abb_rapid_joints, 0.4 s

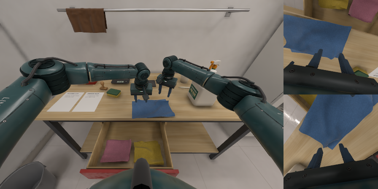R joints 85 18 -80 54 80 -93 -113, 611 -149 837, 3 0 -100, 53 85 1, 50. L joints 98 9 -104 76 89 -75 68, 545 3 838, 22 1 -98, -1 100 1, 50. Torso joints 275. Base. Head 0 38. Camera 116 0 1216, 79 0 -62, 0 -100 0
T_ROB_R: MoveAbsJ [84.7,18.1,-79.6,54.4,79.8,-92.9,-112.6], vmax, fine, tool0;
T_ROB_R: g_MoveTo 50.5;
T_ROB_L: MoveAbsJ [98.3,9.4,-104.0,76.3,89.2,-75.3,68.1], vmax, fine, tool0;
T_ROB_L: g_MoveTo 50.0;
Set_torso [275.4];
Set_base [0.0,0.0,0.0];
Set_head [-0.1,38.0];

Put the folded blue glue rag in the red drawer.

T_ROB_R: MoveAbsJ [84.8,17.0,-79.7,54.5,79.6,-92.5,-123.8], vmax, fine, tool0;
T_ROB_L: MoveAbsJ [99.1,10.2,-103.3,84.4,88.4,-76.5,74.9], vmax, fine, tool0;
Set_base [0.0,-0.1,0.0];
